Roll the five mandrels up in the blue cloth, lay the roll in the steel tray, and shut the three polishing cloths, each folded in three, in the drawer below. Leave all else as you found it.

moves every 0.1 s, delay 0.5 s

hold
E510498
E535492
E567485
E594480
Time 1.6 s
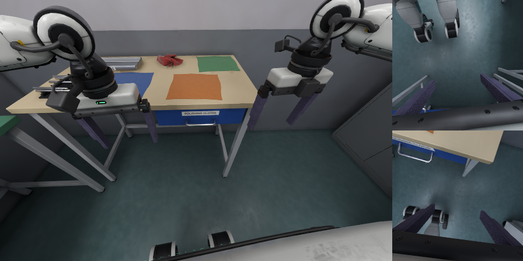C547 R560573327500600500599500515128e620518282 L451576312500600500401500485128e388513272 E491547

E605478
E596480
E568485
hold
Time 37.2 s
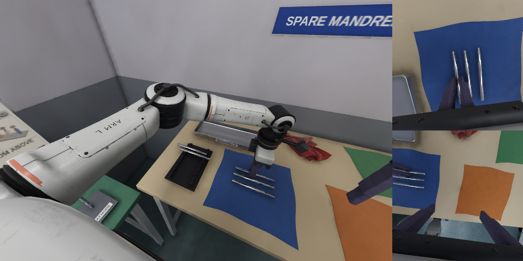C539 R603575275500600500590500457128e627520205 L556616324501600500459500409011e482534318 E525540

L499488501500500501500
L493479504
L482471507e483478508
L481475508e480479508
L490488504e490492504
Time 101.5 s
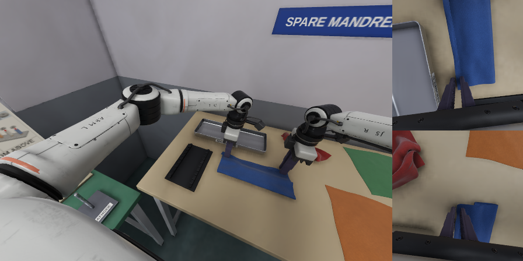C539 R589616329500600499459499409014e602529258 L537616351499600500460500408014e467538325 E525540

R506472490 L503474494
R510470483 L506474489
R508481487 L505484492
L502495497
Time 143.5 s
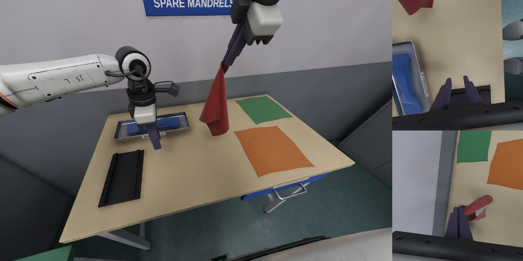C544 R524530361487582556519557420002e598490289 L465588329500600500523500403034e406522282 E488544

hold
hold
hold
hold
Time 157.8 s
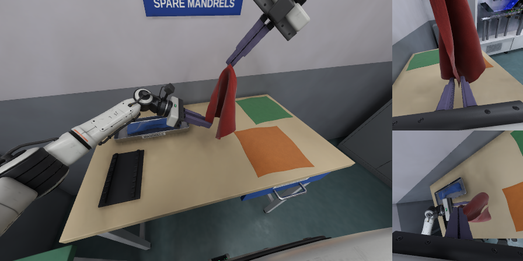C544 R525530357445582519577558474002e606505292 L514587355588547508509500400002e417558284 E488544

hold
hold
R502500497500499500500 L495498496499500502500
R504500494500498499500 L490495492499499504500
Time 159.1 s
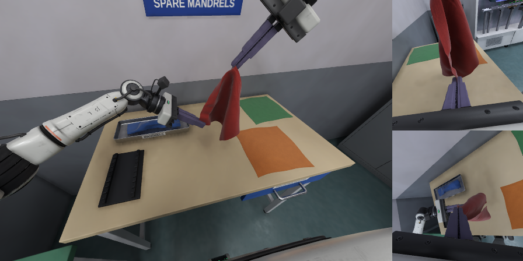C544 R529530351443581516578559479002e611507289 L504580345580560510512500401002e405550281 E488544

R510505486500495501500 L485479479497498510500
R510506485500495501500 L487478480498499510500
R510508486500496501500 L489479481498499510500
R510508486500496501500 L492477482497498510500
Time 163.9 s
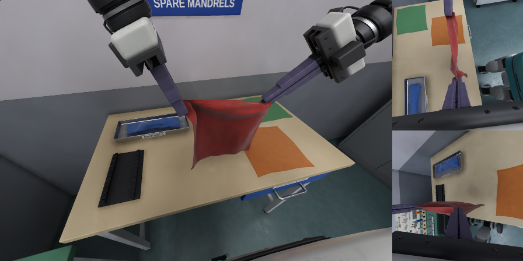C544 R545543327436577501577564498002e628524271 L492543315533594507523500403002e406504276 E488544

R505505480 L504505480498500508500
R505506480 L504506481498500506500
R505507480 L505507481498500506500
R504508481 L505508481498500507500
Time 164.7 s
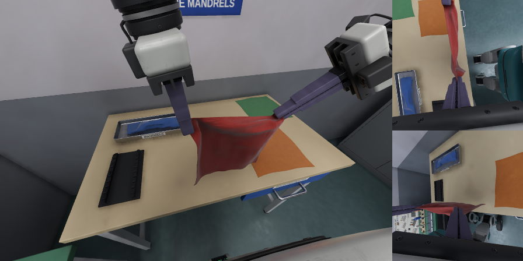C544 R549547312436577502577564498002e634531259 L496547300514599504523501403002e416496277 E488544

R497515513 L496515513499500502500
R496513516 L496513516
R496513517 L496512517500499502500
R496513517 L496513517500500502500
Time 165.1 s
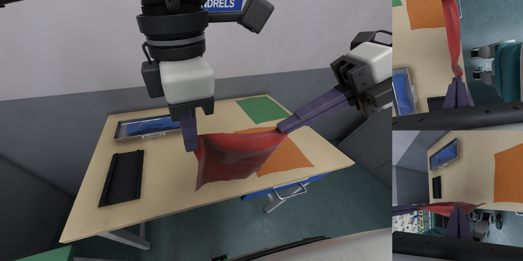C543 R550553308436577502577564498002e635534254 L497553295504600502523501403002e421496279 E488544

R495517520 L495517520
R494522523 L495522523
R494524525 L494524525
R494524524 L494524525
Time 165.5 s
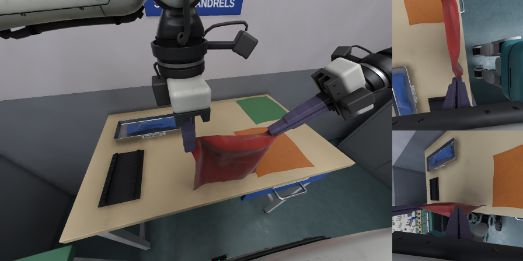C544 R548560316436577502577564498002e634533257 L495560303501600500524500403002e422500281 E488544

R494523523 L494524523
R495523522e493495515 L495523522502499501500
R495523522e492494516 L495523522
R495523522 L495523522
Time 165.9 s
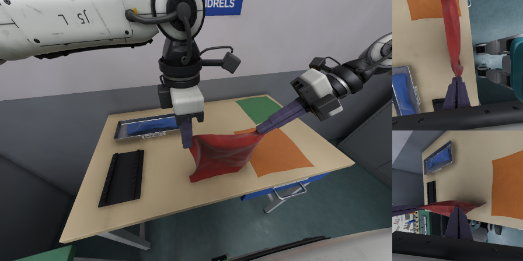C544 R546570326436577501577564498002e632531263 L493570313500600500523500403002e423505284 E488544

R495523522 L495523522501500500500
R495523521 L494523522502500500500
R495523520 L495523521502500500500
R495523520 L495523520502500500500
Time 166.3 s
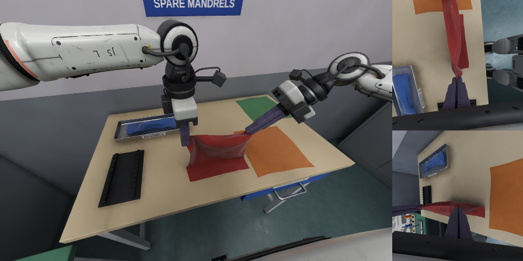C543 R544579335436577502577564498002e629529271 L490579322499600501524501403002e424512286 E488544

R495522521 L495523520503500500500
R495522520 L495522520503500501500
R495522520 L495522520502500501500
R496522520 L495521520502500500500
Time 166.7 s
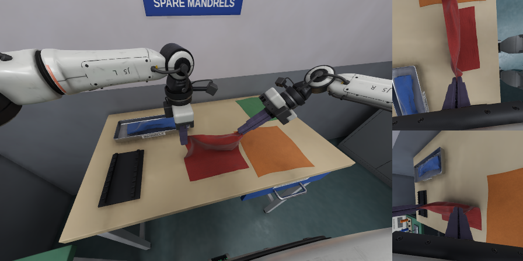C544 R542589344436577502577564498002e625530279 L488589331499600503523503403002e426518288 E488544

R496519519 L496521519503500500500
R496516517e488504514 L496520517
R496515516e487503513 L496518516502500500500
R496515516 L496517516502500501500
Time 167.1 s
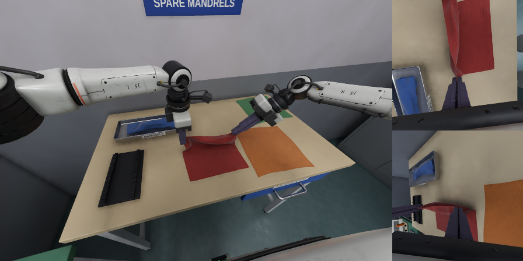C544 R539600353436577502577564498002e619532288 L486600340498600506523506403002e429524290 E488544

R497512514 L497514514
R497507511 L498508511502499500500
R498506509 L497505509
R498505509501501500500 L497505509501500500500
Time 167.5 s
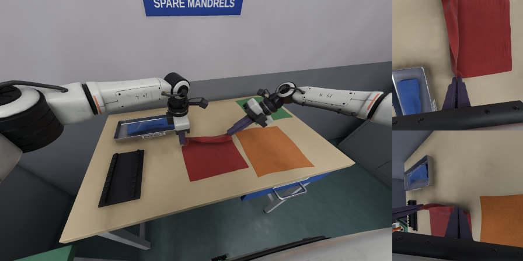C543 R538608361436577502577564498002e612535295 L484609348498600508523508403002e432530291 E488544

R498504506 L499504506
hold
hold
hold
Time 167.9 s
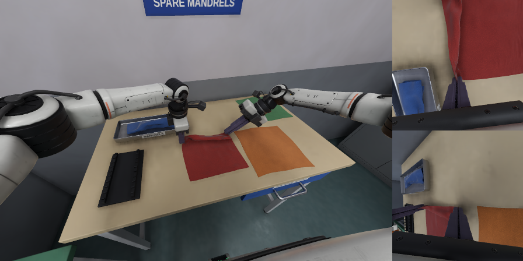C543 R536611366436577502577564498002e607537299 L483613353498599510523511403002e435533291 E488544

R501499501499499500512 L499500502500500500518
R501498502 L499500504
hold
hold
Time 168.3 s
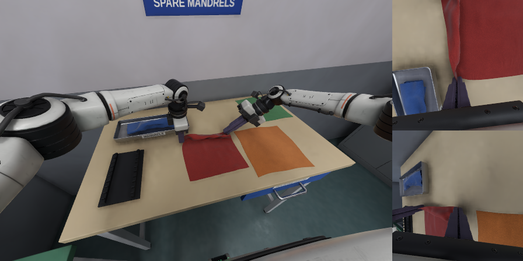C543 R536613368436577503577564498002e606538299 L483614355498599511523511403002e436534291 E488544

hold
hold
hold
hold
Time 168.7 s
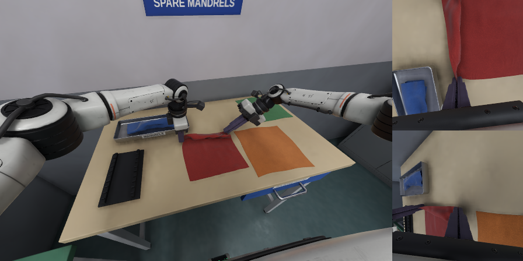C544 R536612368436577502577564498002e606538300 L482614356498599510523511403014e437534291 E488544

R509491501500502499500 L493495499500500501500
R518483501500505498500 L486489497499500501500
R520479498499509496500 L486482494
R518479495499513493500 L490478491498500499500
R517479494499514492500 L492476491497500499500e490483498
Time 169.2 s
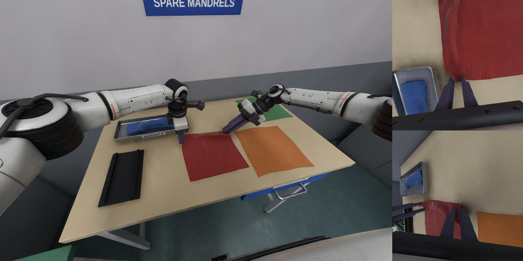C544 R536612368436577502577564498014e606538300 L482614356498599511523511403020e437534291 E488544

R516480495499513493500 L493478491
R511488497499509496500 L496487494
R503497499499503498500 L498496498499499500500
hold
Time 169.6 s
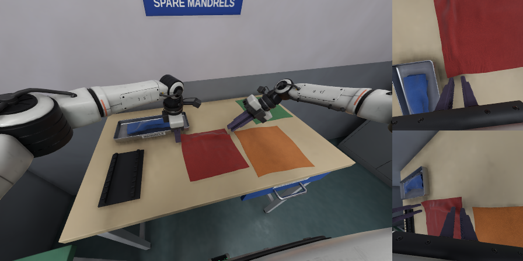C544 R543605368440580508579560489014e613531294 L478608354497599510523510403020e430530291 E488544

hold
hold
hold
B500500497
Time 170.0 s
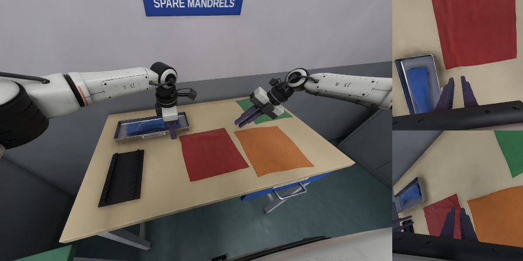C543 R549598366449585516581553475014e617527290 L475601351498600508523508403020e427525290 E488544

B500500487
R501500500 B500500473
R502500500 L502500500500501500500 B500500459
R502500500 B500500448
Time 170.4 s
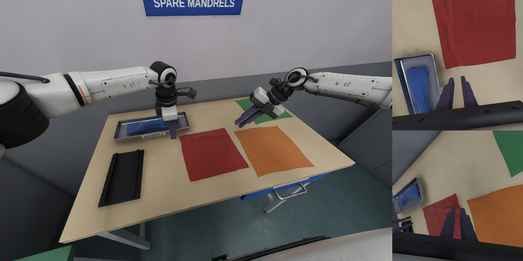C543 R548598366449585515581553476014e616527290 L475601351498600507524507403020e428525290 E488544

B500500439
R501500499 B500500432
L501499500 B500500429
B500500429
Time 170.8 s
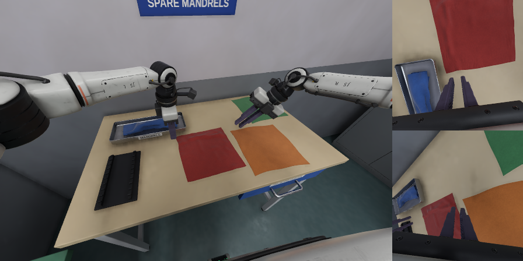C544 R549598366450585515581553476014e618527288 L475601351498600507524507403020e429525291 E488544

B500500431
B500500436
B500500445
B500500456
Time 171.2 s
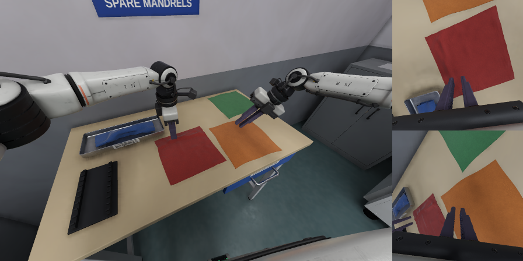C544 R549598366449585515581553476014e617527289 L475601351498600506523507403020e428525290 E488544

L498501500 B500500468
R499500501 B500500481
R498500501
L499500500
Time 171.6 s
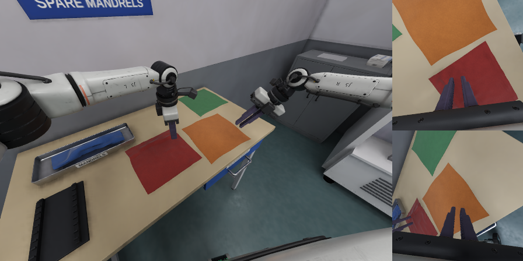C544 R549598366449585515581553476014e618527287 L475601351498600506523507403020e429525291 E488544

hold
hold
hold
R500500500 E501505
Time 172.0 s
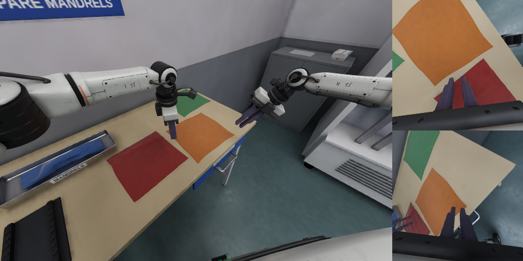C544 R549598366449585515581553476014e616527290 L475601351498600507523507403020e428525290 E488544

E503522
E507541
E508550
E506538
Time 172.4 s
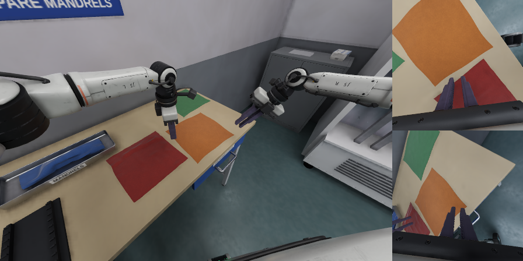C544 R549598366449585515581553476014e616527290 L475601351498600507523507403020e427525290 E488544

hold
hold
hold
hold
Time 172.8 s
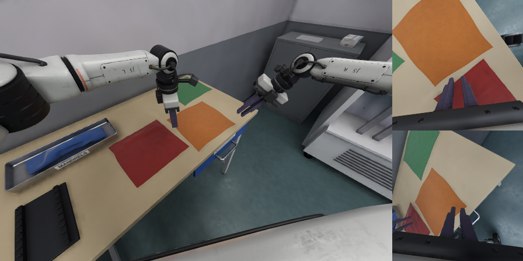C553 R552595367450585517581553473014e618524289 L478598354498600507520507402020e429522294 E490553

hold
hold
R502505488500505501514
R503510476501509501500
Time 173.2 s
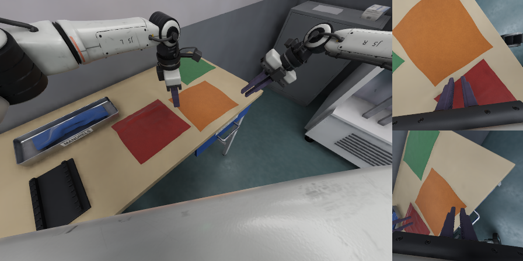C555 R553595367450585517580553473014e618523289 L479597355498600507520507402020e430522296 E490556

R504511472501510501500
R503511473501511502500
R503512473501511502500
R503511472500510502500
R503510472500510502500
R503513473500511501500
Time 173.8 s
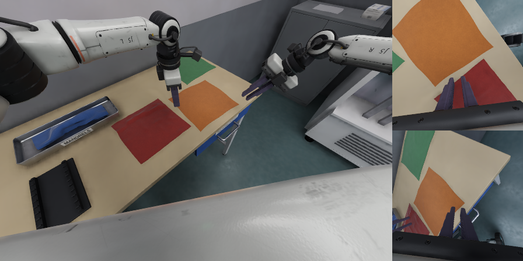C555 R554598359451584523576554465028e625525281 L479597355498600507520507402020e429522296 E490556

R499519479500510501500
R494525486500508501500
R492528488500507500500
R491528488500507500500
